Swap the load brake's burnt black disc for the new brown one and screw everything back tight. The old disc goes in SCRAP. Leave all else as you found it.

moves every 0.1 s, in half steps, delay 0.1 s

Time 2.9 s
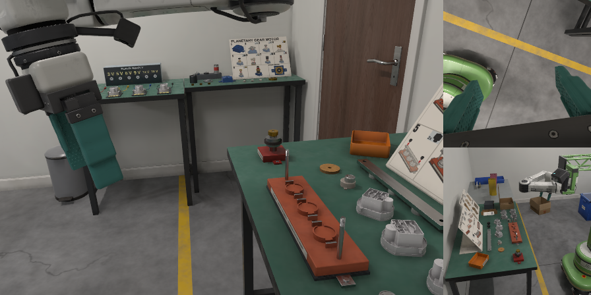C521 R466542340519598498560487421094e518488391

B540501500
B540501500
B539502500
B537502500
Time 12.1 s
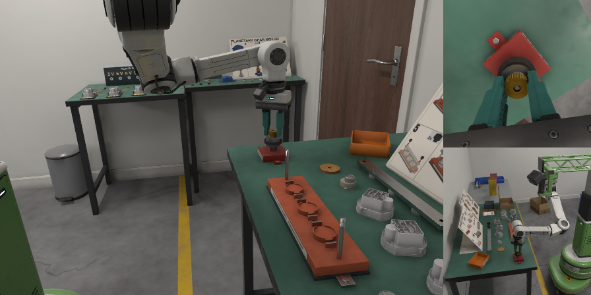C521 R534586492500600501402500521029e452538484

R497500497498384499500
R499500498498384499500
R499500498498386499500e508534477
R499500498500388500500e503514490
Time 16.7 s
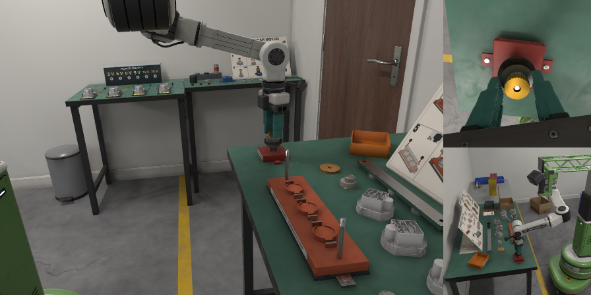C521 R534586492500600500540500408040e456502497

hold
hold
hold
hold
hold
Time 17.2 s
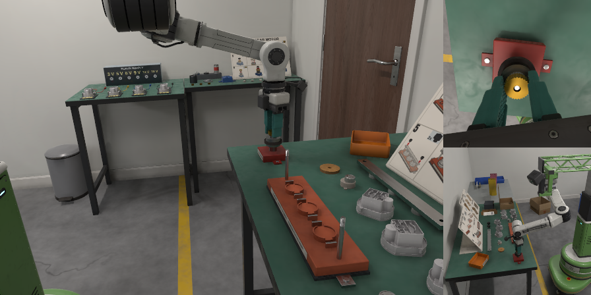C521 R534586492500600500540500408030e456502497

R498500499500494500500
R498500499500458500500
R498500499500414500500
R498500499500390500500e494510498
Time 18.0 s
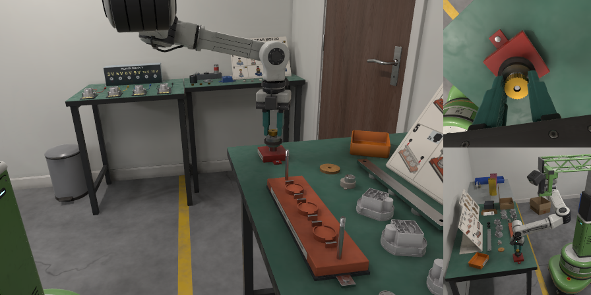C521 R534586492500600500599500488029e454507496

R498500499500384500500
R498500499500384500500
R498500499500384500500
R498500499500386500500e497518495
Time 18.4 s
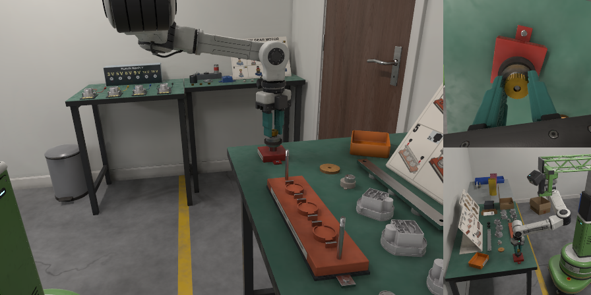C521 R534585492500600500568500573029e453511495

R498500499500386500500
R498500499499384502500
R498498499499384502500e498524493
R498498499500384500500
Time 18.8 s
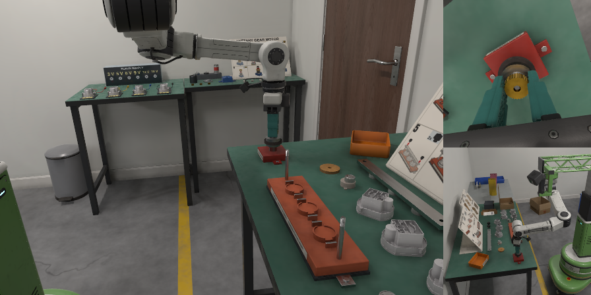C521 R534585492500600500502500600029e452516494

R498498499500384500500
R498498499500384500500e498526491
R498498499500384500500
R498498499500384500500
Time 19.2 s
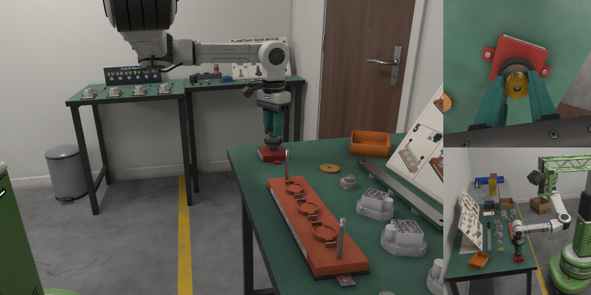C521 R534585492500600500427500568029e452521492

R498498499500384500500e499530489
R498498499500384500500
R498498499500386500500e502532486
R498498499500386500500
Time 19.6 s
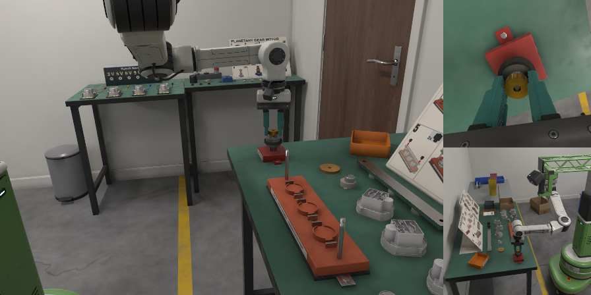C521 R534585492500600500400500491029e452528489

R498498499500384500500e502534484
R498498499500384500500
R498498499500390500500e503534482
R498498499500426500500
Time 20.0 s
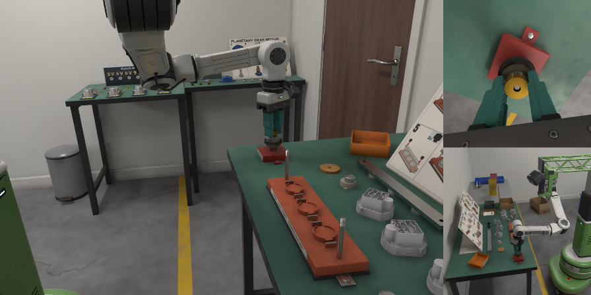C521 R534585492500600500439500420029e452536486

R498498499500470500500
hold
hold
R498498499500500500511
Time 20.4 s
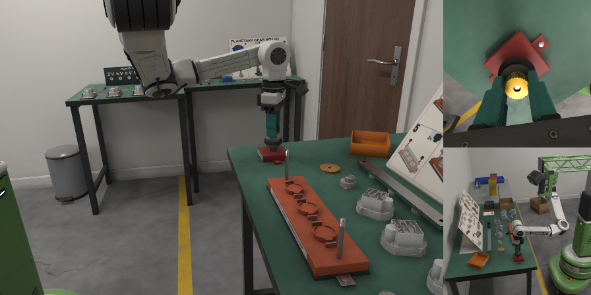C521 R534585492500600500459500409029e453537485

hold
hold
hold
hold
hold
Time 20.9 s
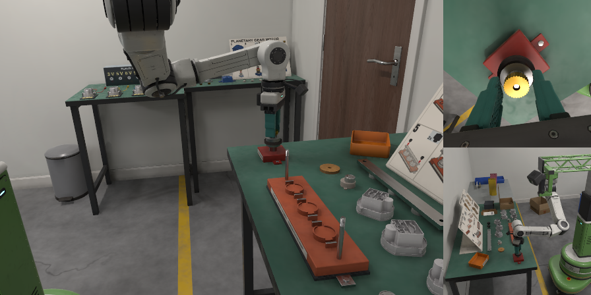C521 R534585492500600500459500409040e452537485

R502500501500522500500
R502500501500566500500e494476513
R501500498500600500500
R500498500500614500500e497460520
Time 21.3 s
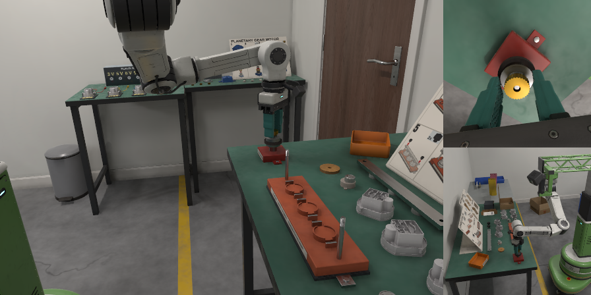C521 R534585491500600500420500440040e452533487

R500500500498616499500
R498500499498616499500e498464516
R498500499500614500500
R500498500500614500500
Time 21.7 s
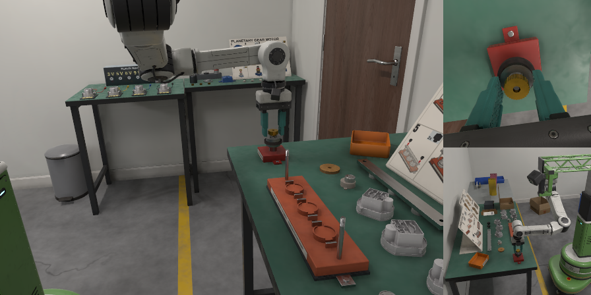C521 R534585491500600500402500520040e451526490

R501498498500616500500e502462515
R500500500500616500500
R499498502500614500500
R500498500500614500500
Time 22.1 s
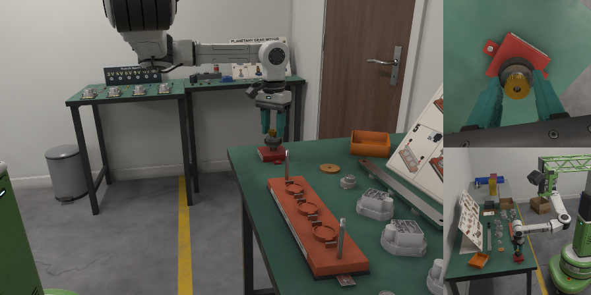C521 R534585491500600500449500586040e452519493

R500498500500616500500e504470509
R500500500500616500500
R500500500500616500500
R500500500500616500500e504474507
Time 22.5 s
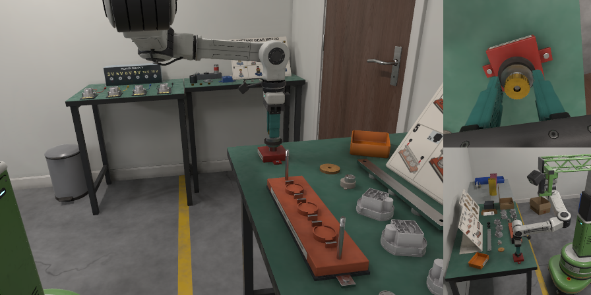C521 R534585491500600500520500598040e453514494

R500498500500614500500
R500498500500614500500
R499500498500616500500e503478505
R500500500500616500500
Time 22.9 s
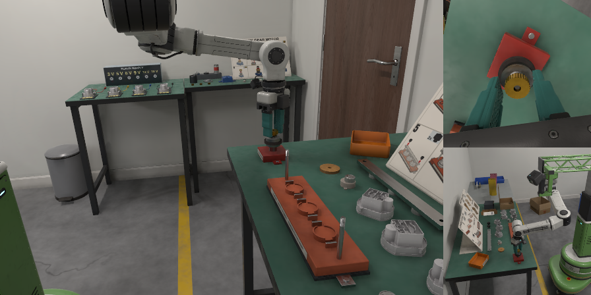C521 R534585491500600500586500551040e454509496

R500498500500616500500
R500498500500614500500e505482504
R500500500500614500500
R500500500500616500500e505480504
